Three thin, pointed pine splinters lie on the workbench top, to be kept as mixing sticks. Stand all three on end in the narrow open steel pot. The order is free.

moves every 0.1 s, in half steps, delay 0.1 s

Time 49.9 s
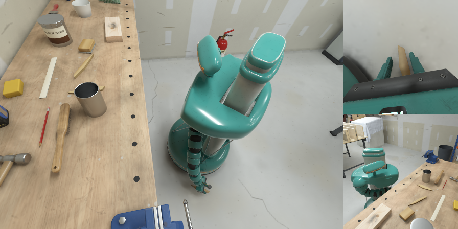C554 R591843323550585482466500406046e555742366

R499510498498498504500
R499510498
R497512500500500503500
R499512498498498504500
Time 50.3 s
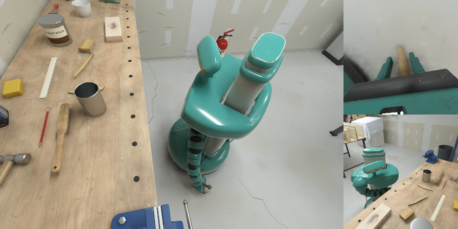C554 R591845323548586482467499406046e556744367

R500510500
R500508500
R500506500
R500500500500500500497
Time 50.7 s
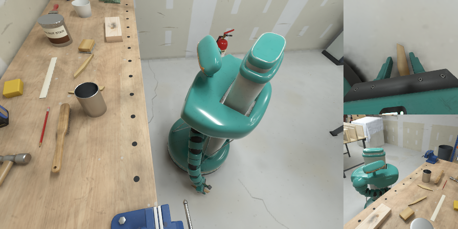C554 R591847323547586482468498405046e557746367

hold
hold
hold
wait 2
R500498500498500501496
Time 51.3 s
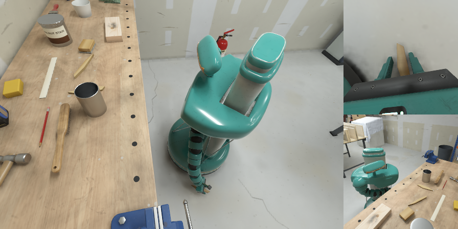C554 R591847323547586483468498405043e557746367

hold
R500498497500500500496
hold
R500498500500500500496
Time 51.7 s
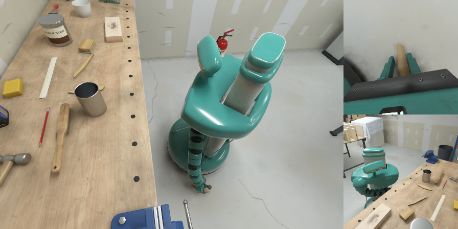C554 R591847323547587482468498405035e557746367

hold
R500500500500500500496
hold
R500500500500500500496
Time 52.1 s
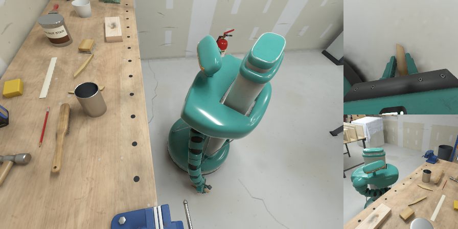C554 R591847323547587483468498405027e557746367

hold
R500498500500500500496
R500496500
R500492500500500500496e498492501
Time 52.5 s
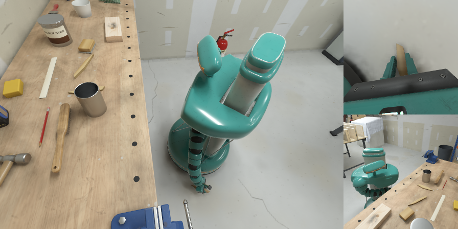C554 R591847323547587483468498405025e557746366

R500486500e500486503
R500478500499500498505e498480501
R500472500e498472501
R500466500e500466500
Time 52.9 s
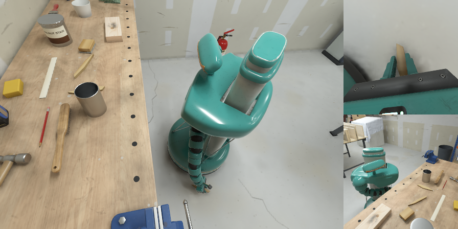C554 R591843323547586482468498405025e557743367

R499460498e500460500
R499454498e500454500
R500450500e500448500
R500448500e500448500
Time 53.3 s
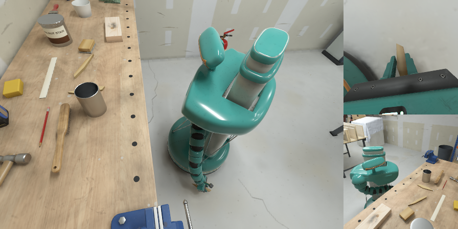C554 R591835323547586482468498405025e557734366

R500452500e500454500
R500456500e501456502
R501454502e501454502
R501452502e500452500
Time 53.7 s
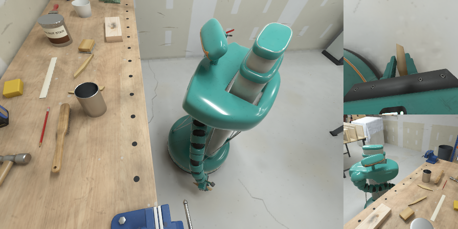C554 R591824323547586482468498405025e556724366

R500452500e500454500
R500456500e500456500
R500458500e500460500
R500458500e500458500
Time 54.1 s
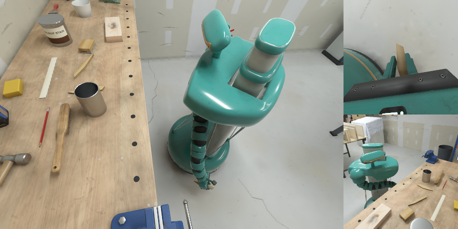C554 R591814323547586482468498405025e556714366

R500462500e500462500
R500466500e501466502
R500460500e501462502
R500454500e500454500
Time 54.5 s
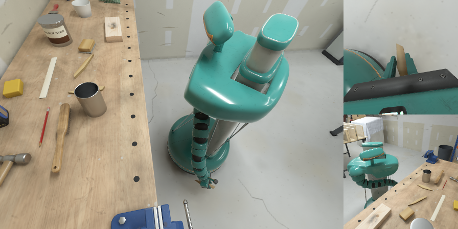C554 R591806323547586482468498405025e556706366

R498458501e500458500
R498458501e498458501
R500460500e501462502
R500458500e501458502
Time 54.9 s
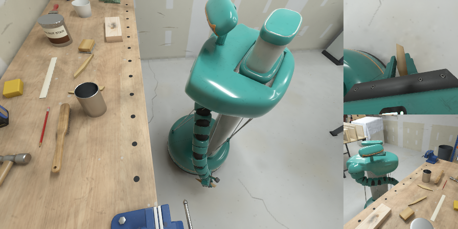C554 R591797323547586482468498405025e556697366

R500454500e501454502
R500450500e500452500
R500452500e500452500
R500456500e500456500
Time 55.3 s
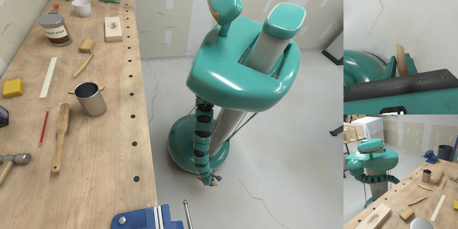C554 R591787323547586482468498405025e556687366

R500460500e501460502
R500458500e501458502
R500456500e501456502
R500452500e500452500
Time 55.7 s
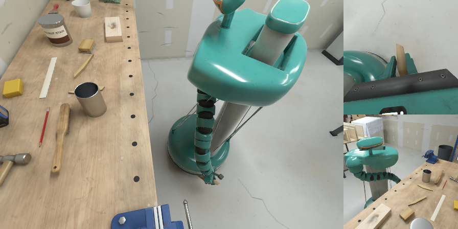C554 R591778323547586482468498405025e556678366

R500452500e498454501
R498456501e498456501
R498460501e501460502
R500456500e500456500
